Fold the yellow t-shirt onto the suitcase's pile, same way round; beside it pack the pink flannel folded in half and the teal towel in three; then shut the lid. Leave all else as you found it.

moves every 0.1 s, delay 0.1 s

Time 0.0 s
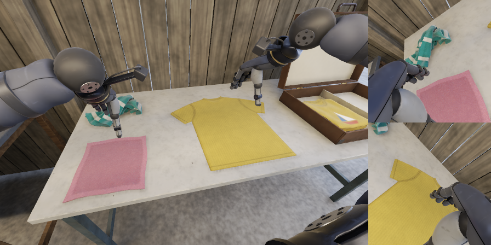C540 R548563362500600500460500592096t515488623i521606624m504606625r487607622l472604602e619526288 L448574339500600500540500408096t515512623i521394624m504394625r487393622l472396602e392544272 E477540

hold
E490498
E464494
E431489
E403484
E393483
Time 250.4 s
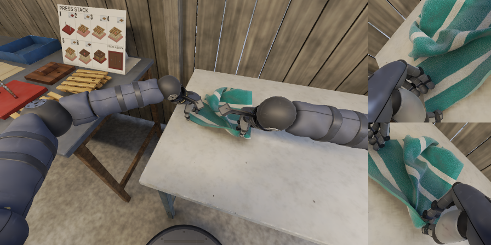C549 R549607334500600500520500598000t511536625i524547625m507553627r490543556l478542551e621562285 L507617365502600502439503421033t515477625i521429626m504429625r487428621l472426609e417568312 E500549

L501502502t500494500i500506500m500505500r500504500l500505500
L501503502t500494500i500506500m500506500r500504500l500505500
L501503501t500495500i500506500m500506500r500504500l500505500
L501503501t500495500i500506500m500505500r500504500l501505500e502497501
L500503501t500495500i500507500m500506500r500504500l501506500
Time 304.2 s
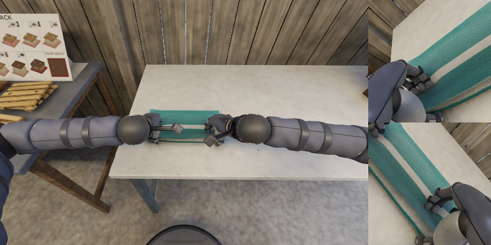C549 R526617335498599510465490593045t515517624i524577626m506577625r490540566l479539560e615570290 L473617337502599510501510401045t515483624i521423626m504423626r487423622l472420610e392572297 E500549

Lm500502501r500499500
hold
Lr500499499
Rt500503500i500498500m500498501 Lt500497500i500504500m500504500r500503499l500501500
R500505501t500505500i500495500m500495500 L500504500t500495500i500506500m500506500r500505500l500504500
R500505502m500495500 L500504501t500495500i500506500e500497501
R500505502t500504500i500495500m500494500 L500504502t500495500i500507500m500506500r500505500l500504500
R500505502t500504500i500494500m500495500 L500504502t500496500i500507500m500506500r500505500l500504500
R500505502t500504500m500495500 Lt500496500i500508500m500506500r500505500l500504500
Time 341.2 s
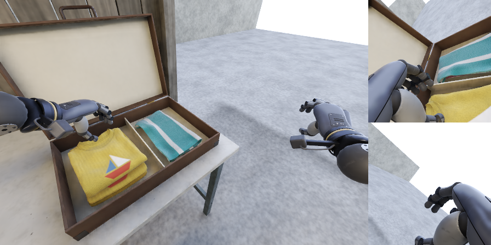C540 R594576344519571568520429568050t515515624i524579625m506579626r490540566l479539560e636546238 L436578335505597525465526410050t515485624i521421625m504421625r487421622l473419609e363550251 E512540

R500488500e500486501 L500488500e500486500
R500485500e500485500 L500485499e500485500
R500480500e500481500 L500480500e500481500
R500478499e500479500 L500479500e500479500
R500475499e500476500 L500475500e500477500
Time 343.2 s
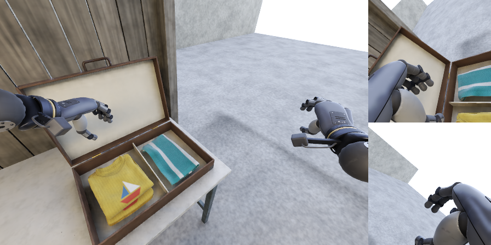C540 R594575344519571568520429568050t515515624i524579625m506579626r490540566l479539560e636546238 L436577335505597525465526410050t515485624i521421625m504421625r487421622l473419609e363551251 E512540

R500479500e500478500 L500479500e500478500
R500478500e500478500 L500478500e500478500
R500477500e500478500 L500478500e500478500
R500478500e500478500 L500478500e500478500
R500479500e500479500 L500479500e500479500
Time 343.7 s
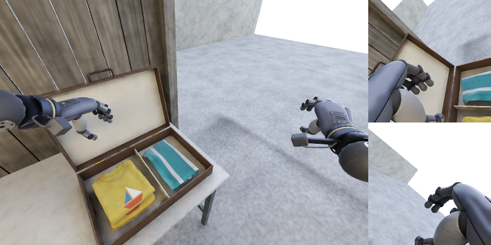C540 R594575344519571568520429568050t515515624i524579625m506579626r490540566l479539560e636545238 L436577335505597525465526410050t515485624i521421625m504421625r487421622l473419609e363549251 E512540

R500479500e500480500 L500479500e500480500
R500480500e500480500 L500480500e500480500
R500481500e500480500 L500481500e500479500
R500480500e500479501 L500480500e500479500
R500479500e500478500 L500478500e500478500
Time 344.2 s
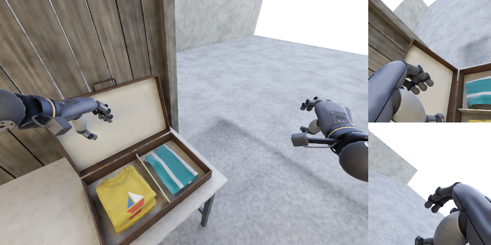C540 R594575344519571568520429568050t515515624i524579625m506579626r490540566l479539560e636546238 L436577335505597525465526410050t515485624i521421625m504421625r487421622l473419609e363551251 E512540

R500478500e500479500 L500478500e500479500
R500479500e500479500 L500479500e500480500
R500480499e500480500 L500480500e500480500
R500481500e500480501 L500482500e500478499
R500484500e500479502 L500484500e500477498
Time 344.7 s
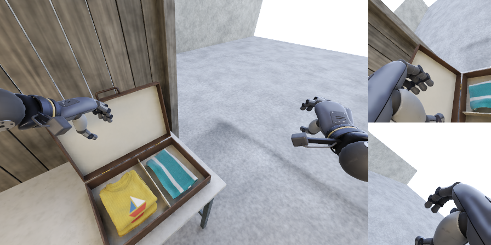C540 R594576344519571568520429568050t515515624i524579625m506579626r490540566l479539560e636546238 L436578335505597525465526410050t515485624i521421625m504421625r487421622l473419609e363551251 E512540

R500487500e500483501 L500488499e500482498
R500492500e500490501 L500491499e501490499
R500495500e500495500 L500494500e501496501
Le500498500
hold
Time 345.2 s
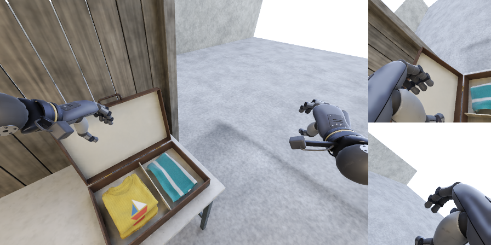C540 R594577344519571568520429568050t515515624i524579625m506579626r490540566l479539560e636546238 L436579335505597525465526410050t515485624i521421625m504421625r487421622l473419609e363550250 E512540

hold
hold
B500500501
B499500506
B498500516
B497500527
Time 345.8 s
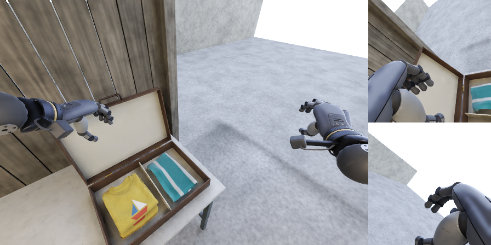C540 R593577344519571568520429568050t515515624i524579625m506579626r490540566l479539560e636546239 L436579335505597525465525410050t515485624i521421625m504421625r487421622l473419609e362550249 E512540

R498499500 B496500536
L498500499 B494500544
B493500552
B493500560
B492499566
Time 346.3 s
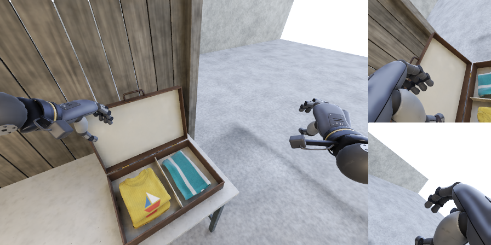C540 R593577344519571568520429568050t515515624i524579625m506579626r490540566l479539560e636546239 L436579335505597525465526410050t515485624i521421625m504421625r487421622l473419609e363550250 E512540

R499500501 B491499571
L499500499 B491499574
B491499577
B490499579
L500499500 B490499580
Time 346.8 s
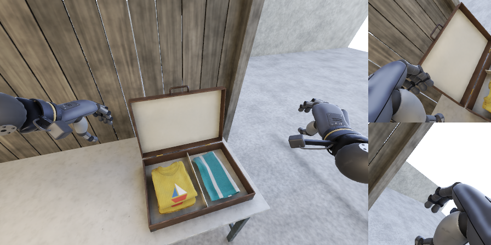C540 R593577345519571568520429568050t515515624i524579625m506579626r490540566l479539560e636546239 L436579335505597525465526410050t515485624i521421625m504421625r487421622l473419609e363550249 E512540

B490499580
B490499578
B491499574
B491499569
B492499564
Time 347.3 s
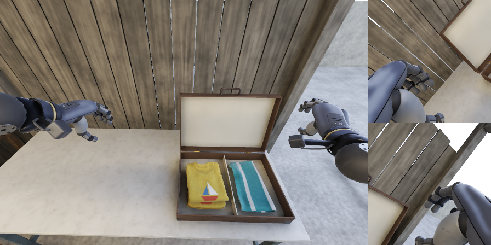C540 R593577345520571568520429568050t515515624i524579625m506579626r490540566l479539560e635546242 L436579335505597525465526410050t515485624i521421625m504421625r487421622l473419609e362550246 E512540

B493499558
R501500499 B494500551
L501500500 B495500543
B496500534
R501500500 L502500501 B497500525
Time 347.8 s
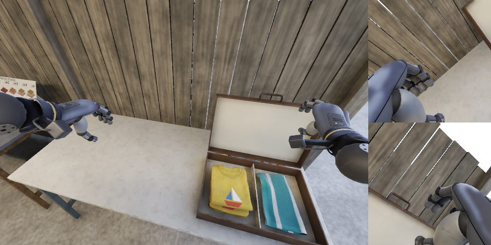C540 R593577345520571568520429568050t515515624i524579625m506579625r490540566l479539560e636546239 L436579335505597526465526410050t515485624i521421625m504421625r487421622l473419609e363550250 E512540

R502500500 B498500515
R502500499
hold
R501500500
L501500500
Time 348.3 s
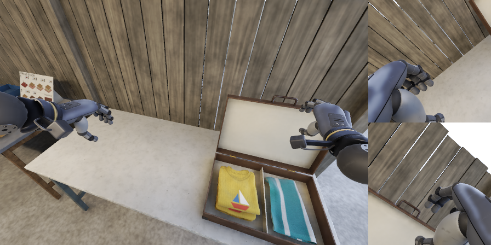C540 R594577344519571568520429568050t515515624i524579625m506579626r490540566l479539560e636546238 L436579335505597525465526410050t515485624i521421625m504421625r487421622l473419609e363550250 E512540

hold
hold
hold
E489501
E464504
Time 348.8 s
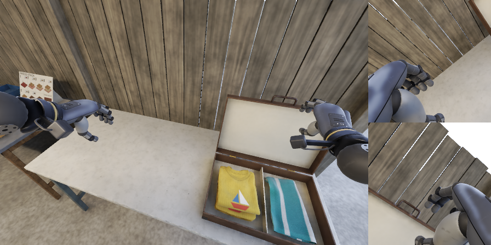C540 R593577345519571568520429568050t515515624i524579625m506579626r490540566l479539560e636546238 L436579335505597525465526410050t515485624i521421625m504421625r487421622l473419609e363550250 E511540

E432507
E409509
E404509
E422508
hold
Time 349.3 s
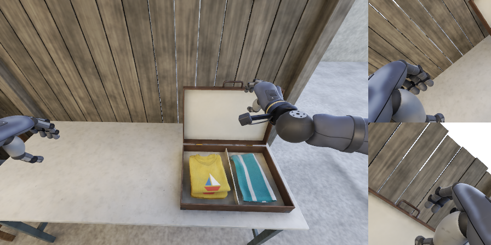C542 R543576372492571570493429570050t515515624i524579625m506579626r490540566l479539560e622545290 L401578304495597525501526403050t515485624i521421625m504421625r487421622l473419609e365549198 E489542

hold
hold
hold
hold
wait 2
R500500511499500500500t500506501i500493500m500495500
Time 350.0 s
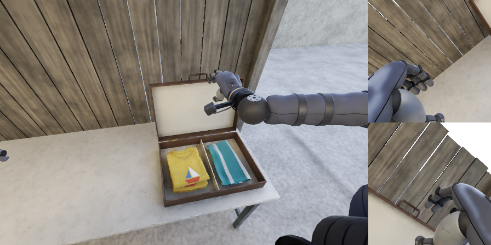C543 R526576376484571569485429569050t515515624i524579625m506579626r490540566l479539560e615545303 L393578292492597525512526404050t515485624i521421625m504421625r487421622l473419609e369549183 E483543

R499500522498500500500i500490500
R498500529498501499500t500505500i500495500m500495500
R498500533498501499500t500505500i500496500m500495500
R498500535497500499500t500501500i499500500m500498500e485491513
R498501536497500500500t500510498i499495499m500496498r500501499l500500499
